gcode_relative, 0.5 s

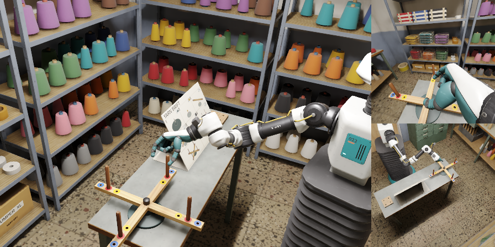R 538 -551 264, 68 2 -74, 15 -98 10, 40, tips 15 9 125, 15 85 125, 7 44 74, -10 40 66, -21 39 60. Base. Camera 1296 124 1044, -68 -52 -52, -63 77 6

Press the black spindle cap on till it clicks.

G91 G1 X-5.9 Y0.3 Z20.2 A0.0 B0.0 C0.0 S40.1
